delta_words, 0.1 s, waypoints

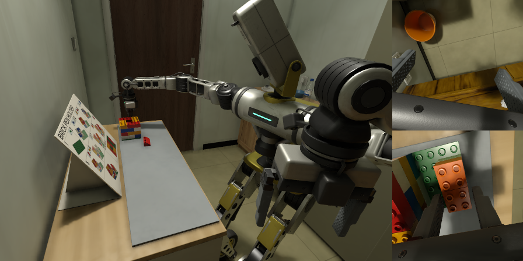R -336 478 1072, 0 100 0, -39 0 92, 40. L 177 256 228, 0 100 0, 100 0 -10, 110. Base. Camera 1331, 3 43 90, 100 -6 0

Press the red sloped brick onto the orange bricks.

R up 23 tipaway 0 L right 0 tipaway 0 B500500500
